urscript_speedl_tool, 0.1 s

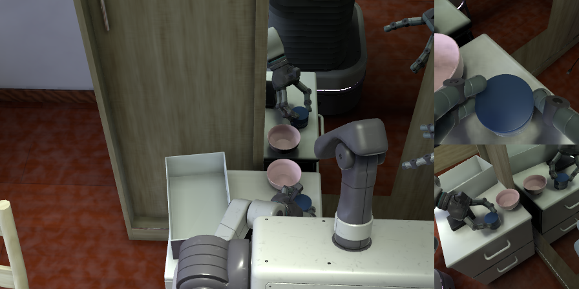R 457 1409 1117, -76 55 34, 50 17 85, 126, tips 0 -75 146, 12 74 147, -12 74 147. L 190 1675 1142, 47 64 61, 71 14 -69, 45, tips 0 32 145, 12 -26 146, -12 -34 147. Camera 1724, -2 78 63, 100 3 0

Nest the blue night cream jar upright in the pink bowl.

speedl(in_tool([0.000, 0.000, 0.000, 0.00, 0.00, 0.00]), a=5) # right
rq_move(0) # right
set_thumb([0.000, 0.000, 0.000]) # right
set_index([0.000, 0.000, 0.000]) # right
set_middle([0.000, 0.000, 0.000]) # right
speedl(in_tool([0.082, -0.027, -0.057, 0.06, -0.04, -0.05]), a=5) # left
rq_move(196) # left
set_thumb([0.000, 0.014, 0.008]) # left
set_index([0.000, 0.000, 0.000]) # left
set_middle([0.000, -0.022, 0.010]) # left
